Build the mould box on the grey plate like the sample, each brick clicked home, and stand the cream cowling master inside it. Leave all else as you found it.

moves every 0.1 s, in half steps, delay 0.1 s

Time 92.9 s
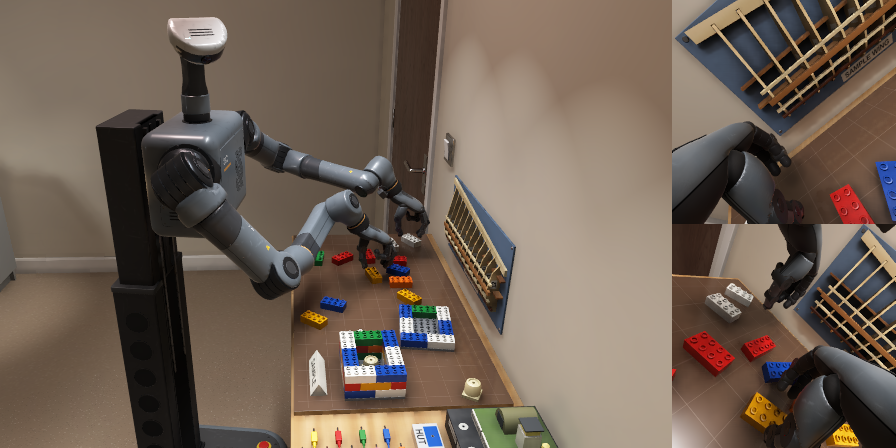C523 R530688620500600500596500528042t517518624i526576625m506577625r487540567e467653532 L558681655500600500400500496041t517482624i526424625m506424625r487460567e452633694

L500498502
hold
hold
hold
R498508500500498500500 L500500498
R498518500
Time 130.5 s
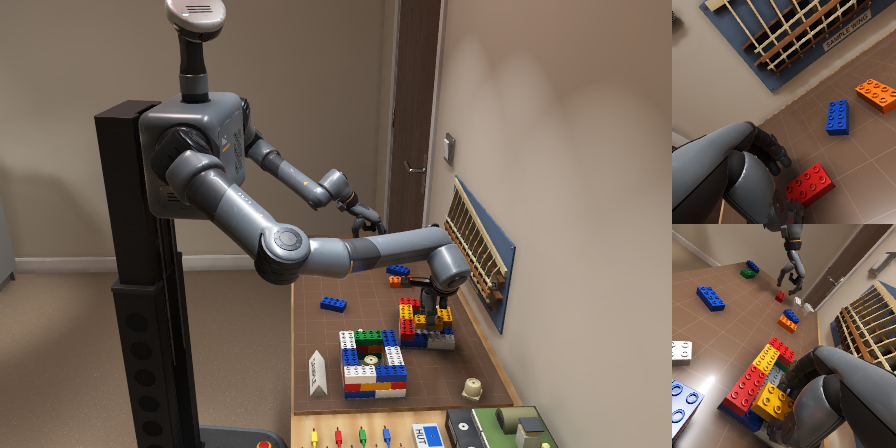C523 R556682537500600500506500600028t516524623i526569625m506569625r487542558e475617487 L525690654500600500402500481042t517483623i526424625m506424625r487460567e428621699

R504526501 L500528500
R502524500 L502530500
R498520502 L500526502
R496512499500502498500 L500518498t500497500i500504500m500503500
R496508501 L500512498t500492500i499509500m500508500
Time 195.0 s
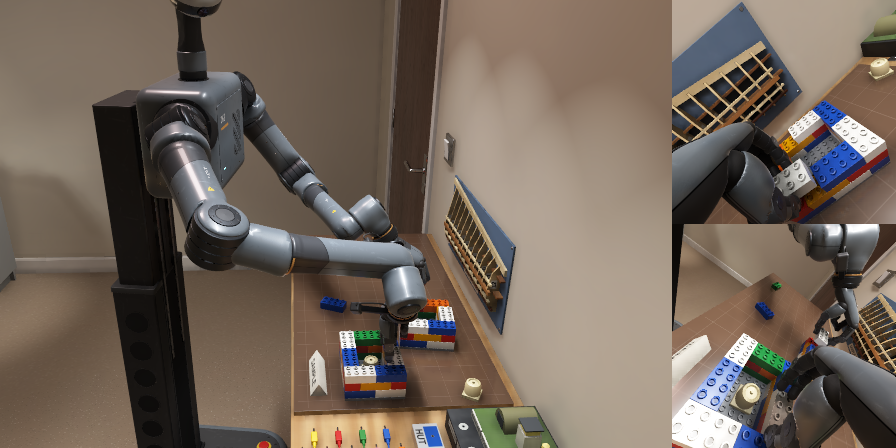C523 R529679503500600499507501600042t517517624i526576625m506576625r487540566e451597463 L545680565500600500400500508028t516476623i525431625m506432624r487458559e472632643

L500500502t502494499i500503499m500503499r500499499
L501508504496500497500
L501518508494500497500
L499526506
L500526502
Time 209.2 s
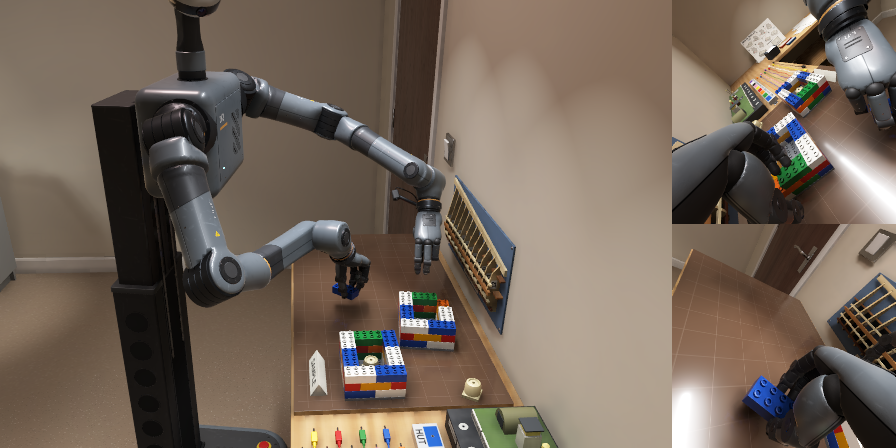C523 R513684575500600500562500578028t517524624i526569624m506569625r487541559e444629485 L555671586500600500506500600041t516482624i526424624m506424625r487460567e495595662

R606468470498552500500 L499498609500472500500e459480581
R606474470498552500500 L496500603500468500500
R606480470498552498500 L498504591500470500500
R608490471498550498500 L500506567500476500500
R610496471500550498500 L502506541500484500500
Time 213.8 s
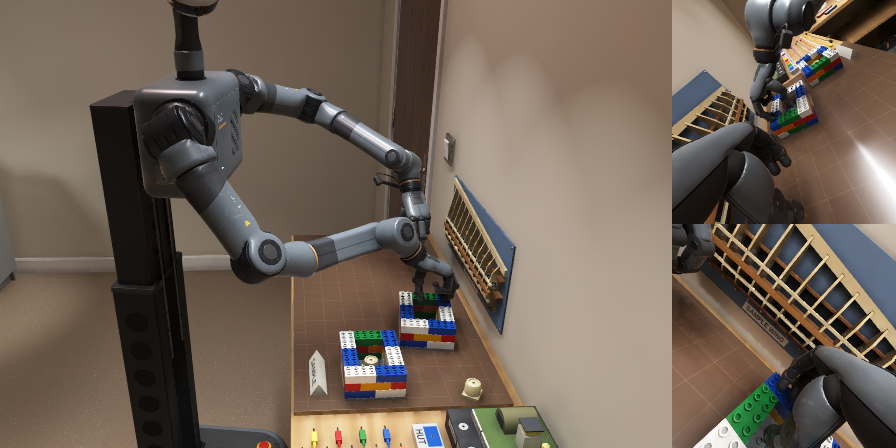C523 R563682563506600501598494521040t517518624i526576624m506573623r487540566e462630508 L554672619500600500474500596042t516482624i526424624m506424625r487460567e481590685

R492538499m500507504
R494506497498502514500e509494493
R498474489498504512500m500507504
R507470459499508508500m500505502
R512476423499512504500i500499500m500499499 L500498498
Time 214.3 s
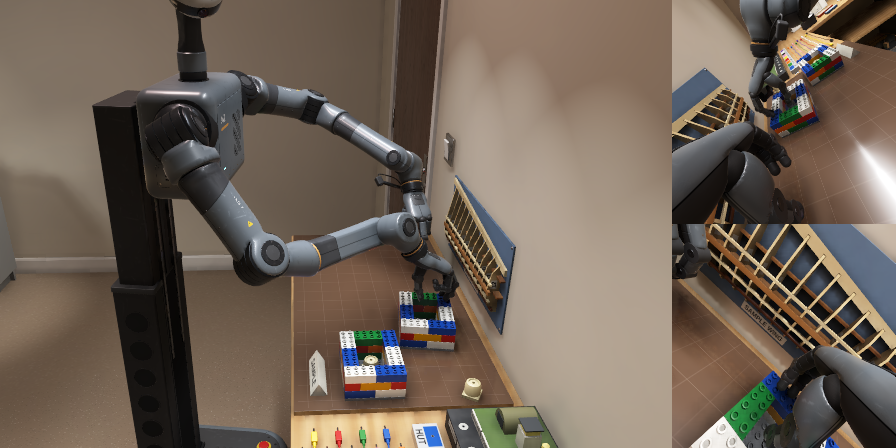C523 R563678559501600500598499518044t517518624i526577625m506580627r487540567e463629504 L555673620500600500473500596042t516482624i526424624m506424625r487460567e480590686

R512492401500512502500m500496498
R513500393500512500500m500496498
R517508391500514500500e490484460
R519512392500514502500
R519512394500512500500
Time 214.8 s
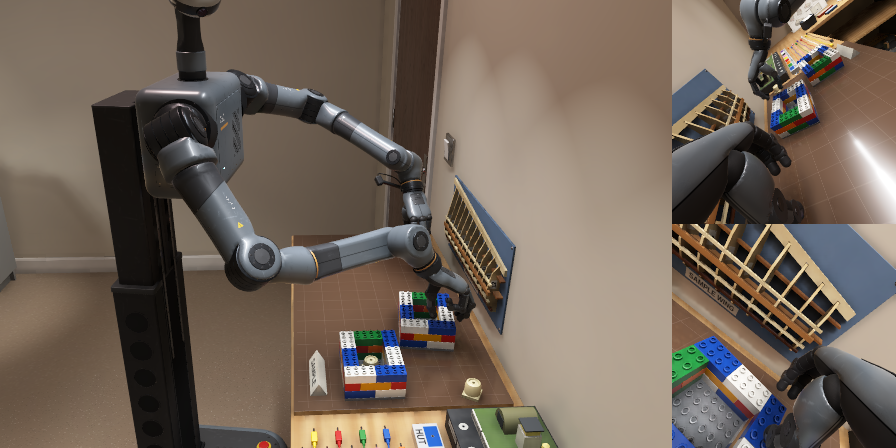C523 R567678534500600500600500506042t517517624i526576625m506577625r487540567e461627496 L555672620500600500474500596042t516482624i526424624m506424625r487460567e480590685

R515514393500512500500
R515516391500514500500
R515516393500514500500 L498498500
R516520401500514500500
R513520415500512500500
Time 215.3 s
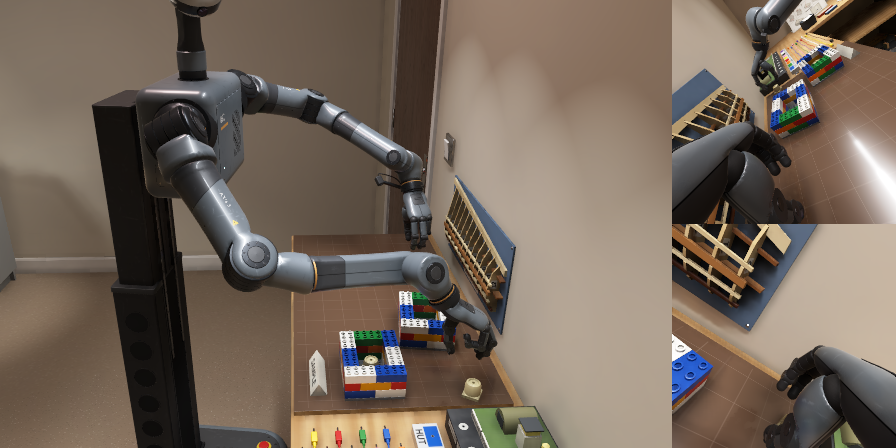C523 R572682504500600500600500494042t517517624i526576625m506576625r487540567e460623489 L555672620500600500474500596042t516482624i526424624m506424625r487460567e481590685

R510516437498508500500
R506512460498506498500
R503508484 L498500502
hold
hold
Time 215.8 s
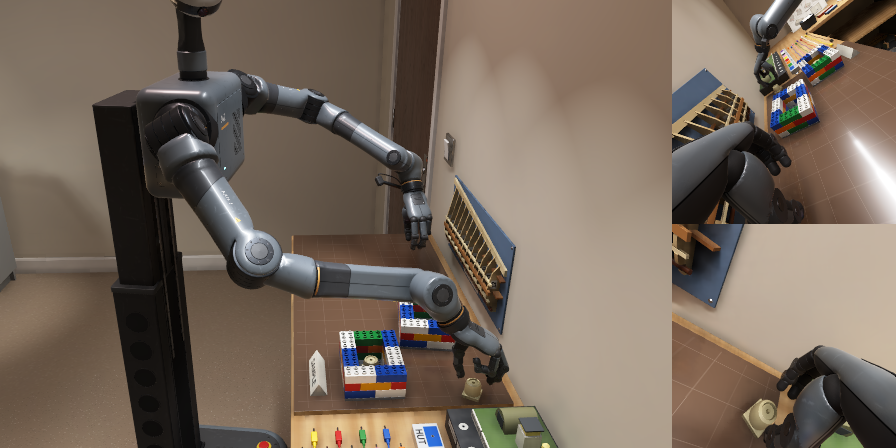C523 R575685492500600500599500488042t517517624i526576625m506576625r487540567e462621489 L555672620500600500474500596042t516482624i526424624m506424625r487460567e480590685

R500500500
R498500498 L500500498
Rt500497501i501504501m500495498
Rt499488501i501514501m500480487
Rt500478500i502523500m500473472
Rt500475498i502522498m500475457
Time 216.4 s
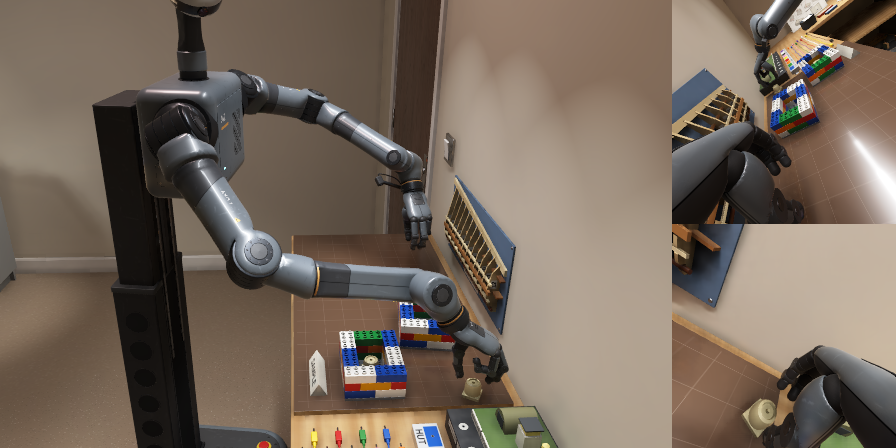C523 R574685492500600500599500488045t517514624i527582626m506569621r487540567e462621489 L555672620500600500474500596042t516482624i526424624m506424625r487460567e480590685

Rt501481497i502515497m500486468
hold
Rt500496499m500498494
Rm500500495
hold
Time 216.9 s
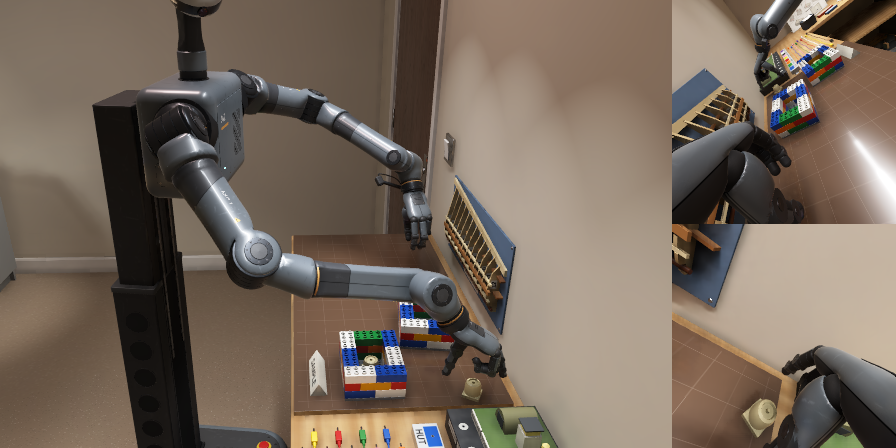C523 R574685492500600500599500488070t517488622i529605624m506543579r487540567e462621489 L555672620500600500474500596042t516482624i526424624m506424625r487460567e480590685

hold
Rt500503501i499491501
Rt500509502i499486502
Rt500511501i499484501
Rt500511500i499487500
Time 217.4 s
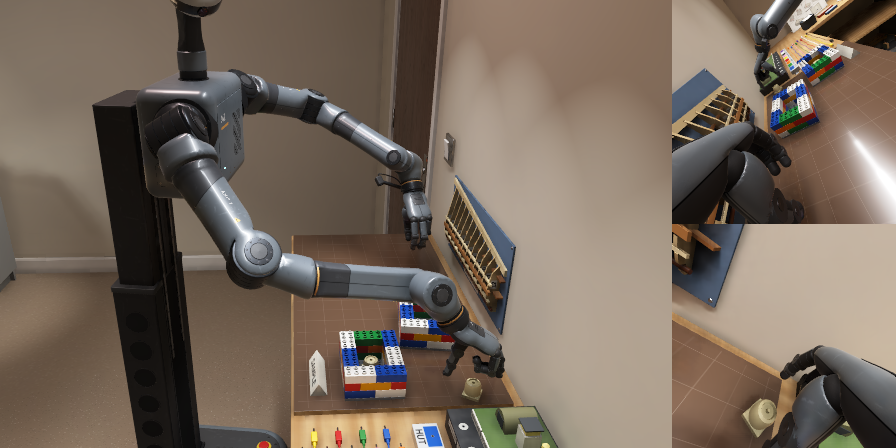C523 R574685492500600500599500488060t517493623i528594625m506544575r487540567e462621489 L555672620500600500474500596042t516482624i526424624m506424625r487460567e480590685

Rt500511500i499489500
Rt500512500i499488500
Rt500513500i500495500
Rt500512500i500495500
Rt500501500i500497500
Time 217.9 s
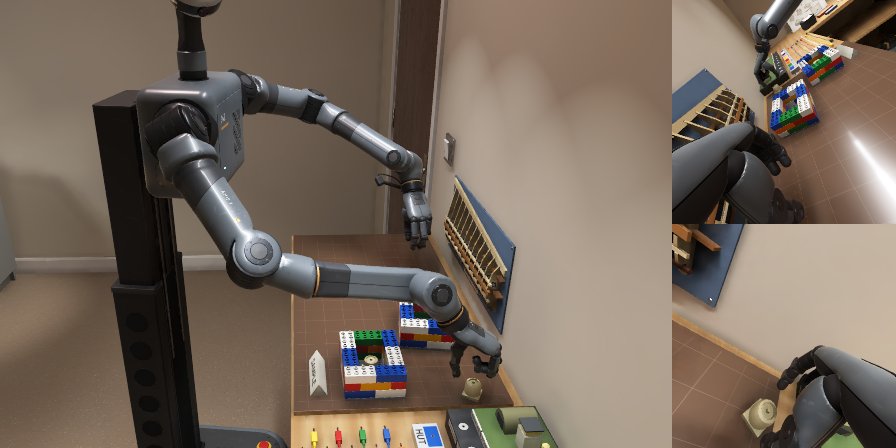C523 R574685492500600500599500488031t517513623i526578625m506544575r487540567e462621489 L555672620500600500474500596042t516482624i526424624m506424625r487460567e480590685

Ri500499500
Rt500501500i500498500
Rt500504500i500499500
Rt500505500
Rt500502500i500497500
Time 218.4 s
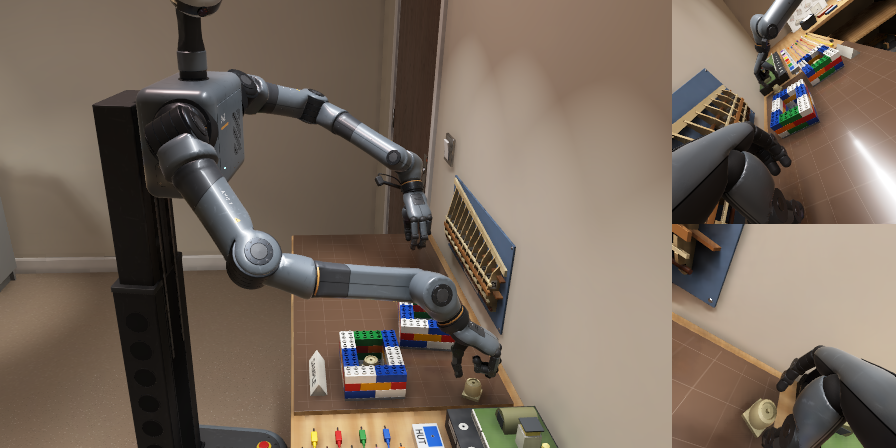C523 R574685492500600500599500488027t517516624i526575625m506544575r487540567e462621489 L555672620500600500474500596042t516482624i526424624m506424625r487460567e480590685

Ri500499500
Rt500501500i500501500
Rt500502500
Ri500501500
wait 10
R502508502500500502500
R503516505
R503522505
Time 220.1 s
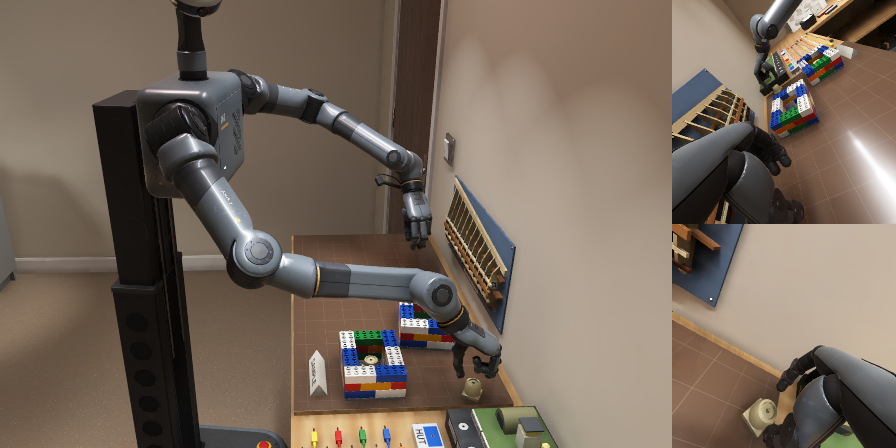C523 R575686492500600500599500488025t517518624i526575625m506544575r487540567e462621489 L555672620500600500474500596042t516482624i526424624m506424625r487460567e480590685

R502526502
R500524502
R498518500t500503500i500497500
R498512498t499508500i499491500
R500508500t500512500i499488500
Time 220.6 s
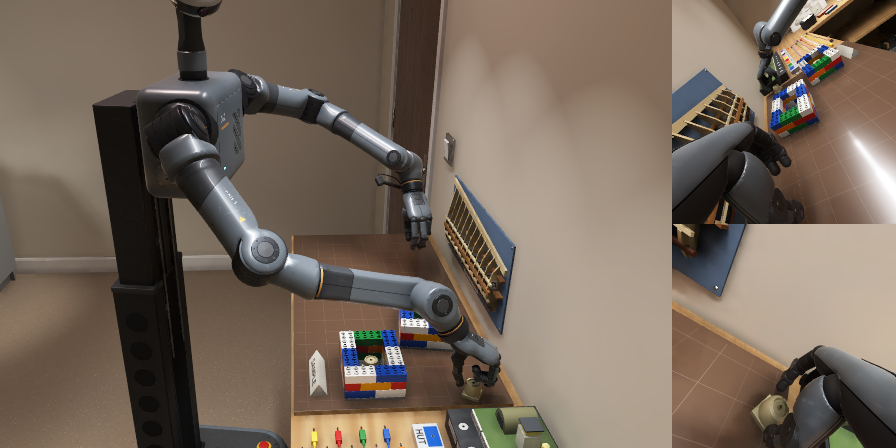C523 R575693493499600500599501488023t517519624i526574625m506544575r487540567e464622492 L555672620500600500474500596042t516482624i526424624m506424625r487460567e480590685

Rt500501500i500498500
Rt501504499i500496499m500500498r500500499
Rt501506498i500495498m500500497r500500497
Rt501509498i499492498m500500497
Rt501508499m500500497r500500497
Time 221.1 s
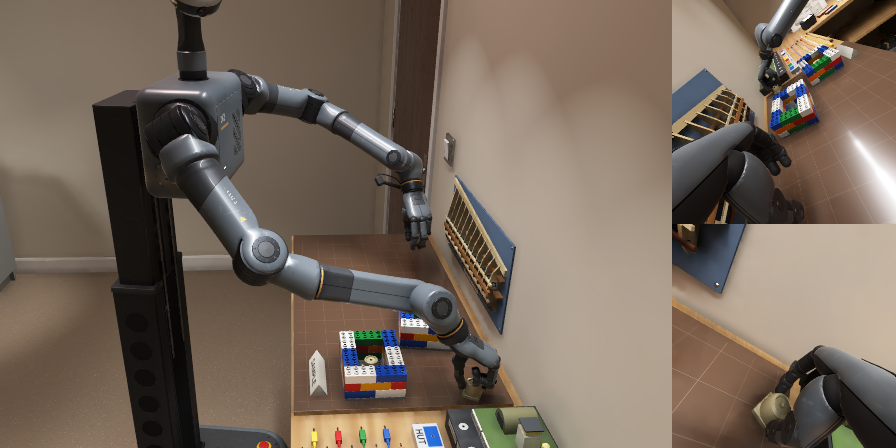C523 R575693493499600500599500488016t516523623i525568625m506544573r487540565e464622493 L555672620500600500474500596042t516482624i526424624m506424625r487460567e480590685

Rm500500497r500500497
Rm500500497r500500497
R500500502m500500497r500500497
hold
Rm500500497r500501498
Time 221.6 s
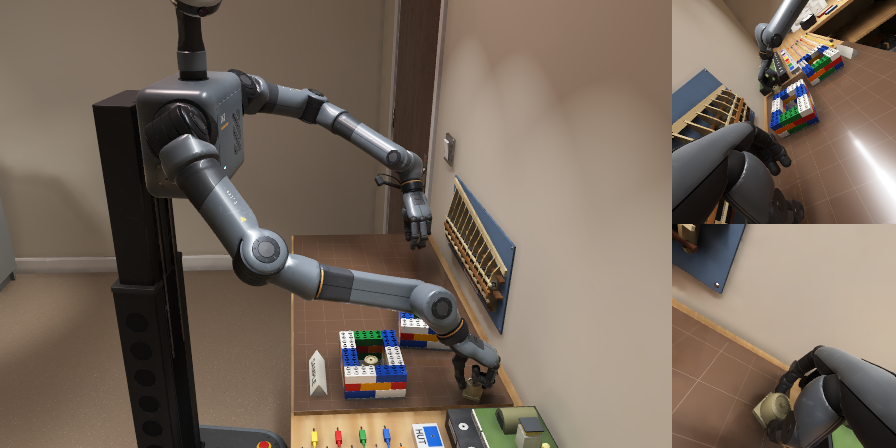C523 R575693493500600500599500488016t516524624i525568625m506544569r487540561e464622493 L555672620500600500474500596042t516482624i526424624m506424625r487460567e480590685

hold
hold
R500486500500508500500
R499470504500516500500
R493452521500528500500
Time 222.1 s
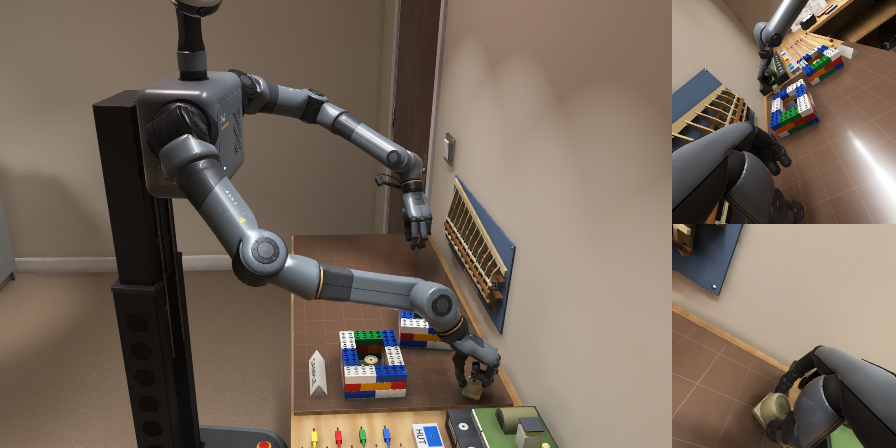C523 R575690493499600500598501482016t516524624i525568625m506544566r487541559e463622492 L555672620500600500474500596042t516482624i526424624m506424625r487460567e480590685

R487442544500538500500
R481442568500544500500e489518517
R477450583498546500500e497518530
R473462593498548500500
R473470597498548500500
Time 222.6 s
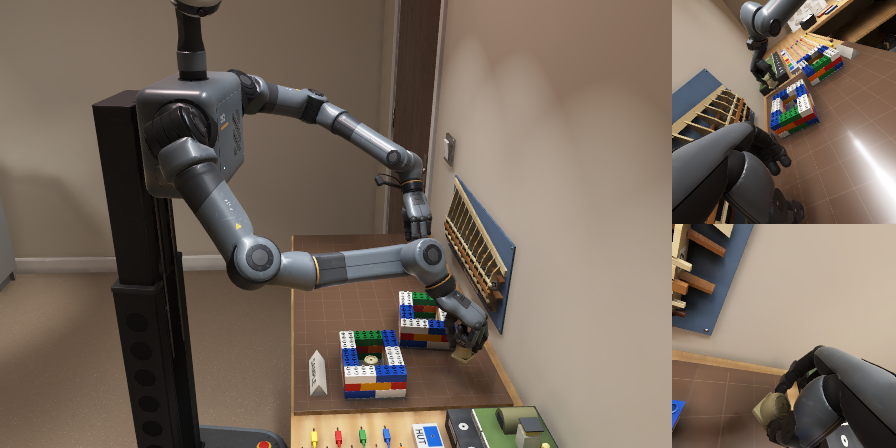C523 R570677509500600500586500449016t516524624i525568625m506544566r487541559e461626496 L554672620500600500474500596042t516482624i526424624m506424625r487460567e480590685

R472478599500546502500
R472482601500546502500
R470488603498548502500e529498569
R470492603498548502500e534488566
R473496593498546500500e529484573
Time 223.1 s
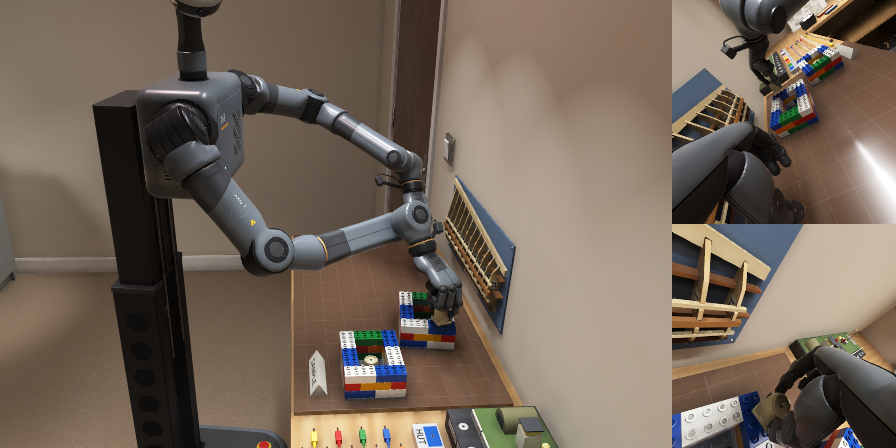C523 R562673535500600500555500417016t516524624i525568625m506544566r487541559e465630514 L555672620500600500474500596042t516482624i526424624m506424625r487460567e480590685

R477498583500542500500
R480502562500532502500
R488504541500520502500
R493502517
R497500504500502500500
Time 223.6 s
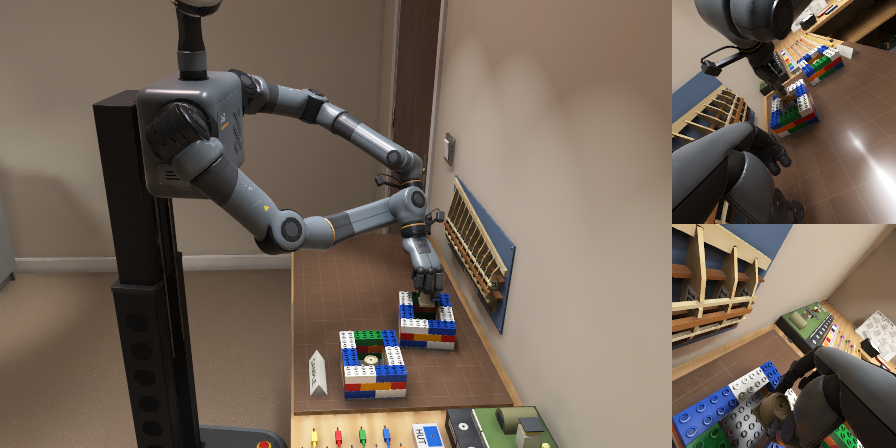C523 R556673552500600500528500404016t516524624i525568625m506544566r487541559e470626531 L555672620500600500474500596042t516482624i526424624m506424625r487460567e480590685

hold
Rt503507499m500501499r500501499
R502500500
R504508499500500498500
R505520497
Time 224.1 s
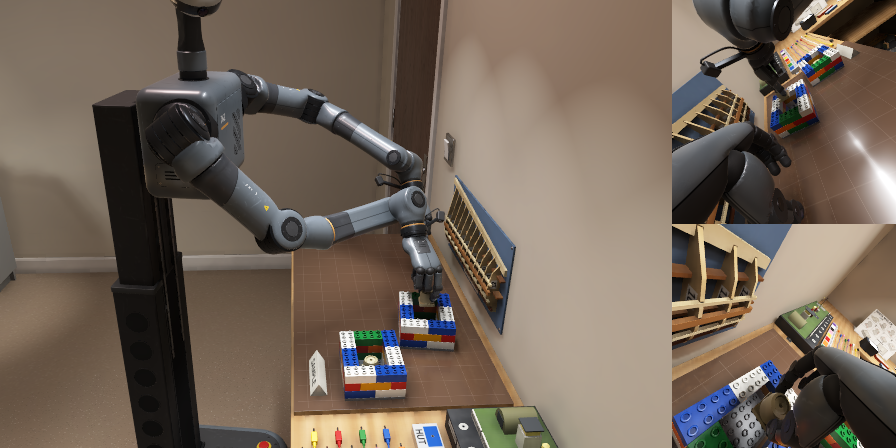C523 R557673552500600500528500404017t517523624i525568625m506545565r487542558e470626532 L555672620500600500474500596042t516482624i526424624m506424625r487460567e480590685

R503536496500500498500
R502548498
R500552500
R498546500e502498500
R498538500e505498495
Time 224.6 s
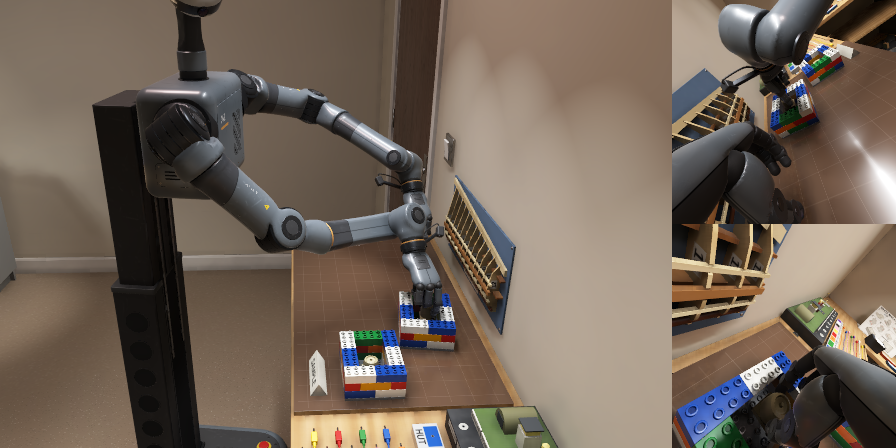C523 R557685552501600500528500404017t517523624i525568625m506545565r487542558e470626534 L555672620500600500474500596042t516482624i526424624m506424625r487460567e480590685

R500526498e505496497
R500516500
R500510500t500506499i499495499
R500506500t500502500i500498500
R500502500t500499500i500501500
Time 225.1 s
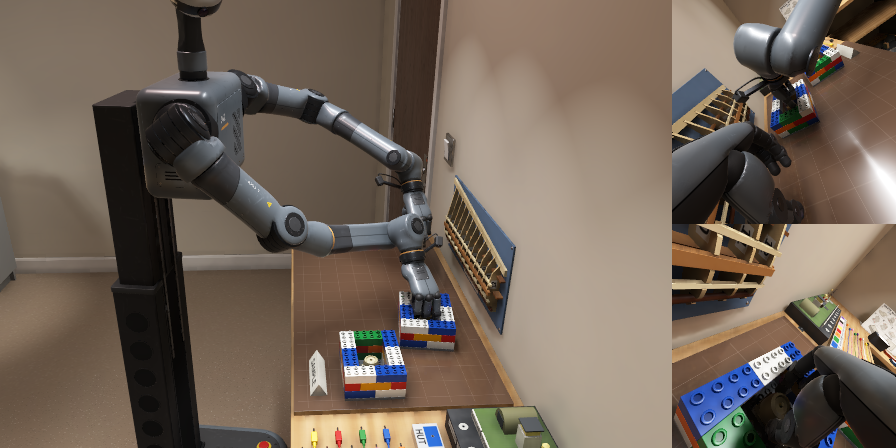C523 R557691552502600500528500404017t517523624i526569625m506545565r487542558e471625534 L555672620500600500474500596042t516482624i526424624m506424625r487460567e480590685

Rt501498500i500501500 L500500500
Ri500502500
Rt500497500i500502500
Rt500497500i500503500
Rt500498500m500499504r500499503
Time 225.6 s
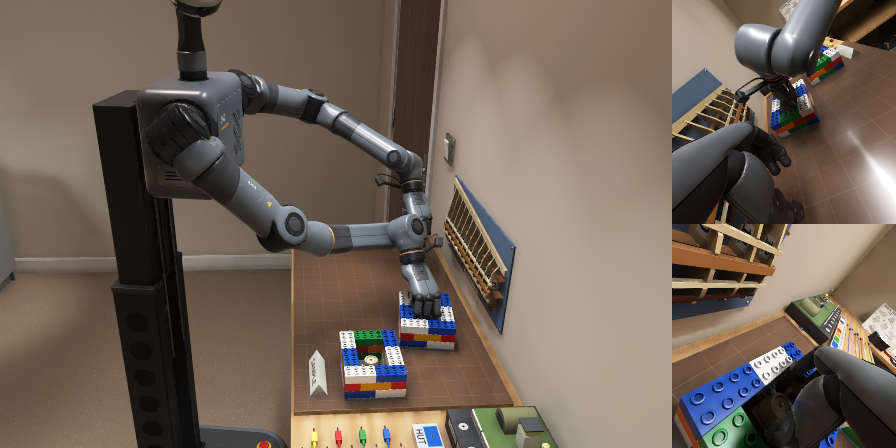C523 R557691552502600500528500404022t517520624i526572625m506545565r487542558e471625534 L555672620500600500474500596042t516482624i526424624m506424625r487460567e480590685

Rt500499500m500500506r500499505
Rm500500506r500499505
Rm500500506r500499505
R500498500r500499504
R500484500
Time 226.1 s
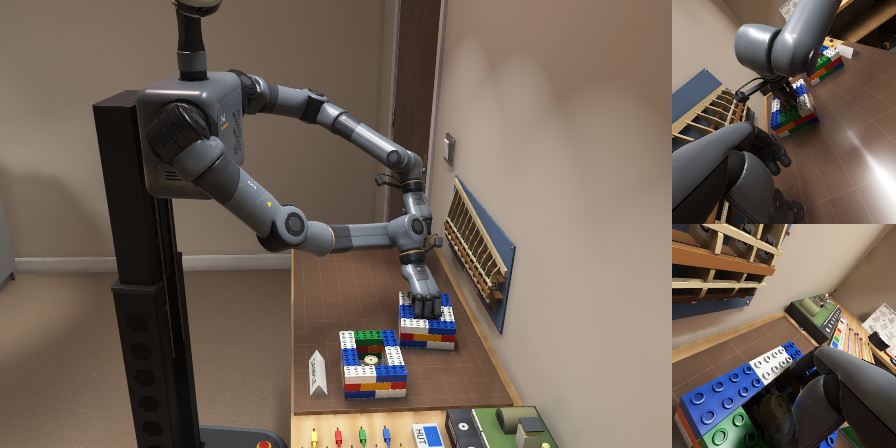C523 R557691552502600500528500404023t517519624i526573625m506544573r487541564e471625534 L555672620500600500474500596042t516482624i526424624m506424625r487460567e480590685

R500464500500498500500t499498500i500502500m500500501
R498438498500494500500t500493500i501507500m500500501r500500501
R497412493500488500500t499487500i501513500
R490400476500478500500t500484500i502516500
R481400454500470502500t500486500i501514500e480514420
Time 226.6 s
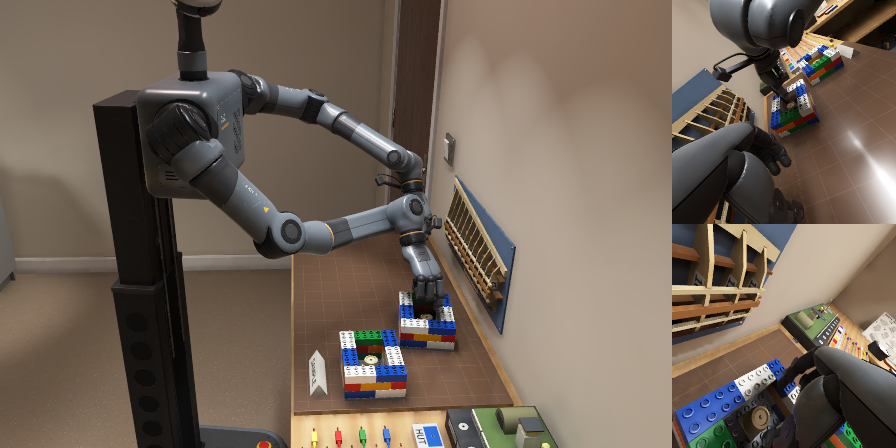C523 R556672550502600500537499407041t517507624i527586625m506544575r487540567e469628525 L555672620500600500474500596042t516482624i526424624m506424625r487460567e480590685

R469416430500466502500e469514404
R461436415500464502500e453514397
R456458408499464504500e443510400
R459476413499468504500e439504411
R470492434500476502500e449500435
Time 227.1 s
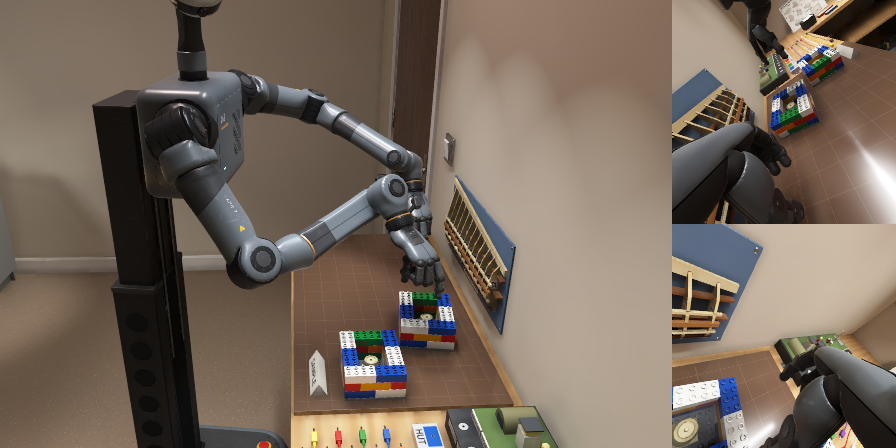C523 R546656528500600500565500424054t517499624i528594625m506544575r487540567e456631499 L555672619500600500474500596042t516482624i526424624m506424625r487460567e481590685

R480502460500484500500e464500458
R493504483500492500500
L501500504
hold
hold
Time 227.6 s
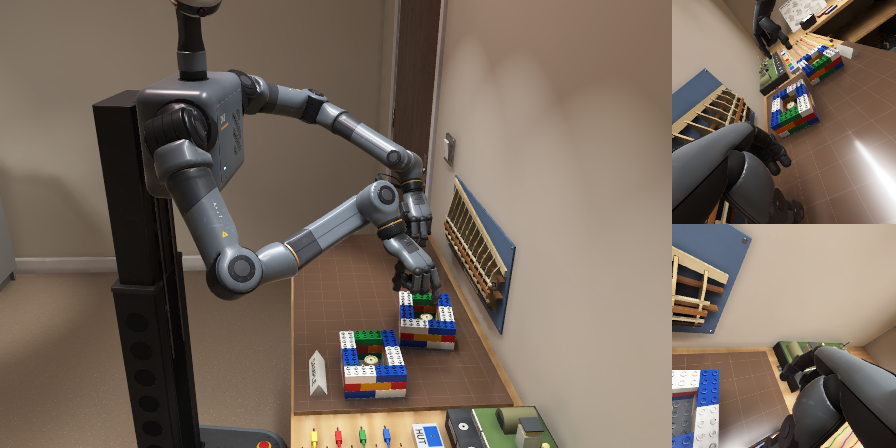C523 R544657522500600500570500429054t517499624i528594625m506544575r487540567e452631493 L555672620500600500474500596042t516482624i526424624m506424625r487460567e480590685

R498500500
L498500498
hold
L500500498
hold
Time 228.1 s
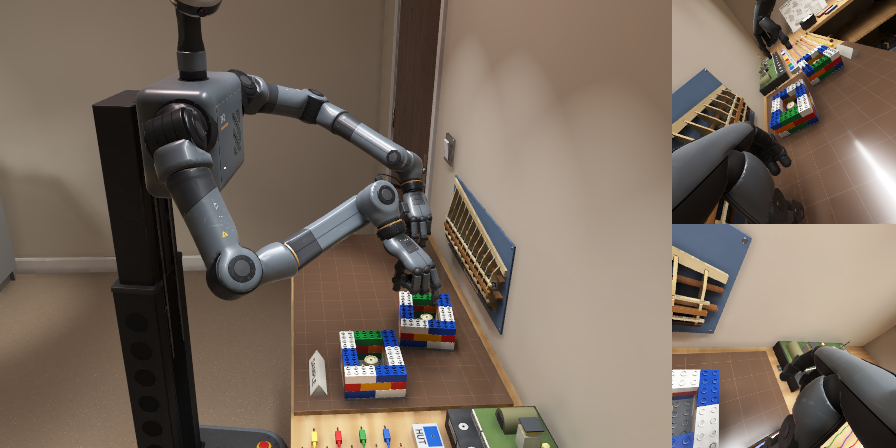C523 R544657522500600500570500429054t517499624i528594625m506544575r487540567e451631493 L555672620500600500474500596042t516482624i526424624m506424625r487460567e480590685

hold
hold
hold
hold
hold
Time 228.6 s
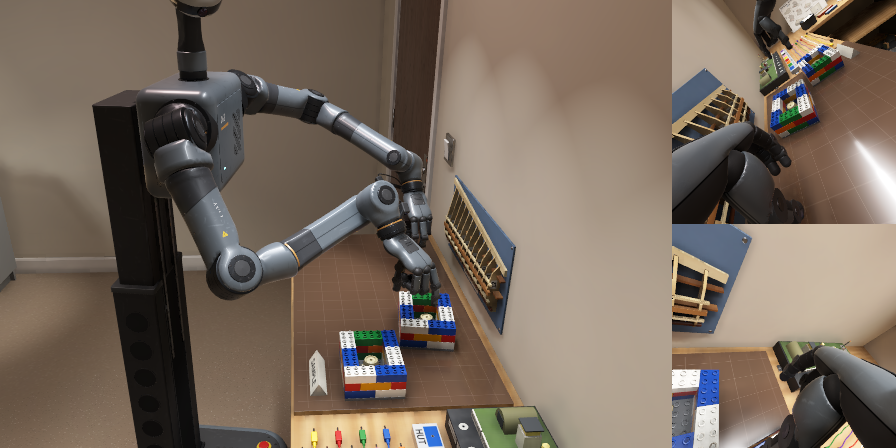C523 R544657522500600500570500429054t517499624i528594625m506544575r487540567e452631493 L555672620500600500474500596042t516482624i526424624m506424625r487460567e481590685

hold
hold
hold
hold
hold
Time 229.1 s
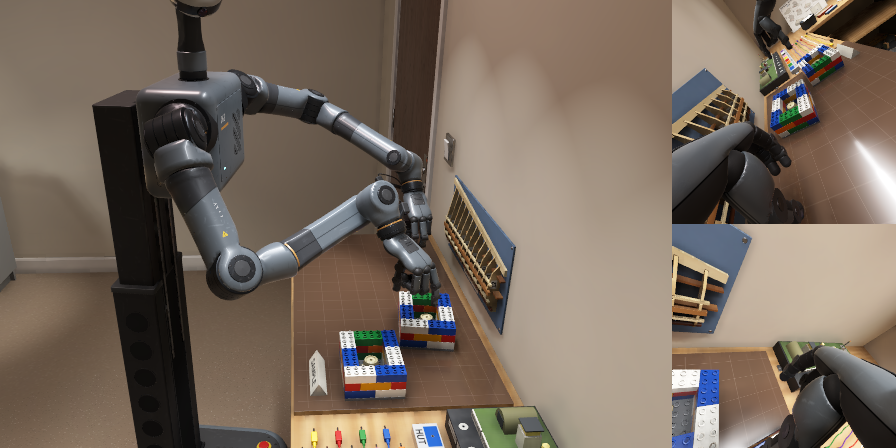C523 R544657522500600500570500429054t517499624i528594625m506544575r487540567e452631493 L555672620500600500474500596042t516482624i526424624m506424625r487460567e481590685

done
